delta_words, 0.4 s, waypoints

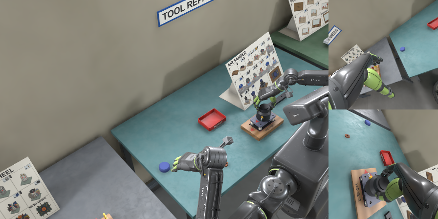R 407 1269 1280, 0 100 1, -100 0 10, 51, tips 15 13 124, 23 78 125, 6 79 125, -10 43 56, -22 42 51. L 6 1018 715, 0 100 0, 72 0 -69, 96, tips 15 12 123, 21 -106 124, 4 -106 125, -13 -107 122, -28 -104 102. Base. Camera 2266, -7 69 72, 100 10 0

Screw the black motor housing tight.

R right 1 ccw 31 open 12t500494500i500508500m500507500r500498506l501497507 L right 0t500500500 B500500500
